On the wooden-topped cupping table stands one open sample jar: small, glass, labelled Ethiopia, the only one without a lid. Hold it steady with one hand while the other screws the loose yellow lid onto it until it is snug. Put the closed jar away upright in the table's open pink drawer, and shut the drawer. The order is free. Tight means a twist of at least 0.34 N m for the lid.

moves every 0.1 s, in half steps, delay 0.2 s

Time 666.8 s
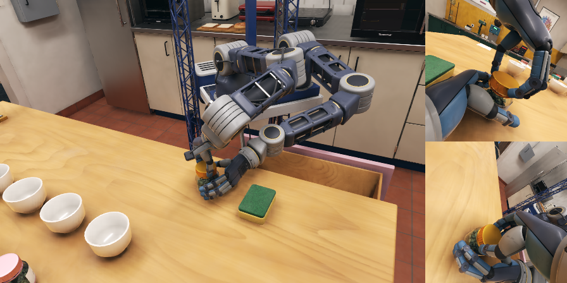C533 R484619403500600500455500589045t515511604i516569605m503569605r489562602e542575449 L483629404404528506506500600081t513510603i518411604m504410605r490410602e600605465

hold
L501498503
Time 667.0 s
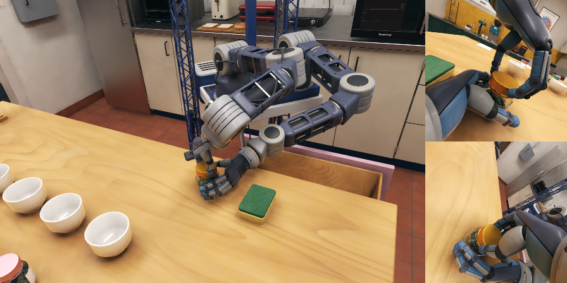C533 R484619403500600500455499589046t513510604i516569605m503569606r489562602e542575449 L483629404404528506506500600081t513510603i518411604m504410605r490410602e600605465

L504498501
L508496500
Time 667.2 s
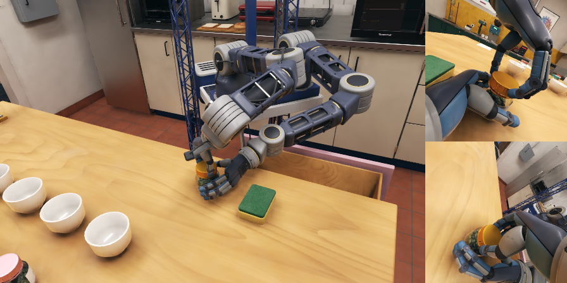C533 R484619403500600501455499589046t513510604i516569605m503569606r489563602e542575449 L483629404404528506506500600081t513510603i518411604m504410605r490410602e600605465

L523490501
L542482501
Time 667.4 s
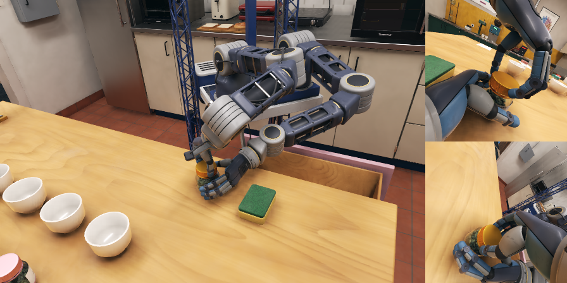C533 R484619403500600501455499589046t513510604i516569605m503569606r489563602e542575449 L483629404404528506506500600081t513510603i518411604m504410605r490410602e601605465

R499496502 L568474503500498500500
R499490502498496499500e501482504 L591468510501496498500
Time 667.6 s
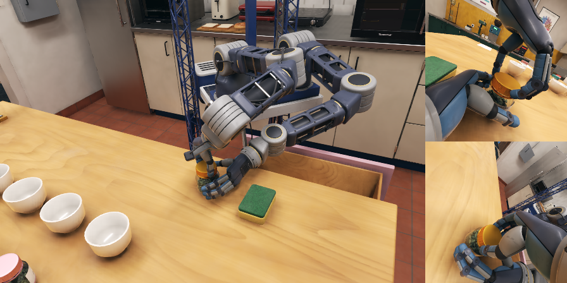C533 R484619403500600501455499589046t513510604i516569605m503569606r489563602e542575449 L487628404404528506506500600081t513510603i518411604m504410605r490410602e605603466

R499490502498464499500t500538488i500477495e529470520 L603472520499492496500
R501490503498426499500 L601480532499492496500
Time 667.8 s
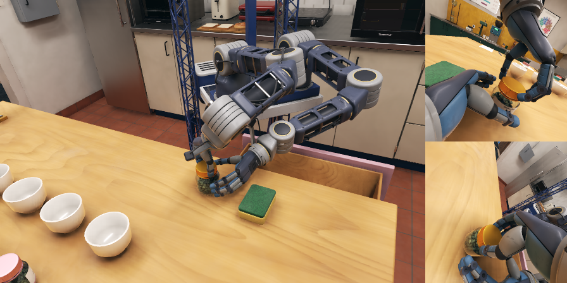C533 R484619403500600501455499589046t513510604i516569605m503569606r489563602e542573449 L495625404404528505505500600081t513510603i518411604m504410605r490410602e613599469

R501492503500406500500 L600490542501492496500
R499492502500402500500r501494498 L598496550502490494500
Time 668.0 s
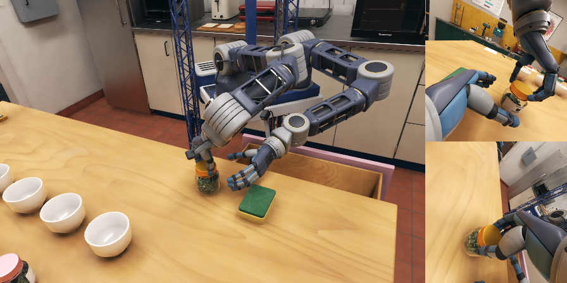C533 R484619403500600500440500580046t512510604i517568605m503569606r489563603e548570453 L506623406404530501501500600081t513510603i518411604m504410605r490410602e622596474

R499494502500400500500 L593500557502490494500
R501494503499400502500e544436560 L590504560501490496500
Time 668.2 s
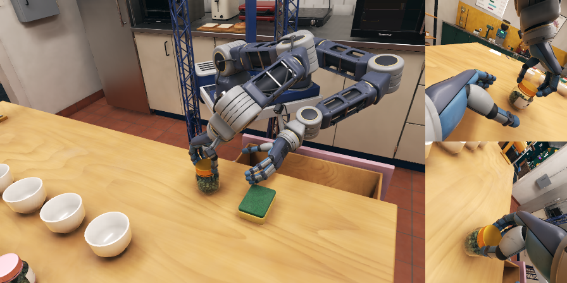C533 R484618403501600500416501554046t511510604i517568605m503569606r489563603e556565459 L517622411405531499498499600081t513510603i518411604m504410605r490410602e631593480

R501492503499400502500 L590506560499490496500
R499492502499402502500 L590506562500492494500e570498583
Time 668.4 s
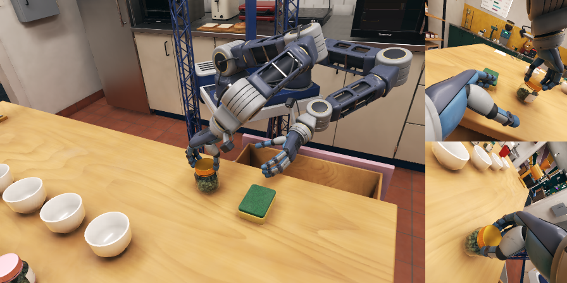C533 R484618403501600500402501520046t511510604i517568605m503569606r489563602e560558465 L526622417406533495494498600081t513510603i518411604m504410605r490410602e640592488

R497494503500402500500 L588506561502492494500e563492587
R499494504500406500500 L588506561501492496500
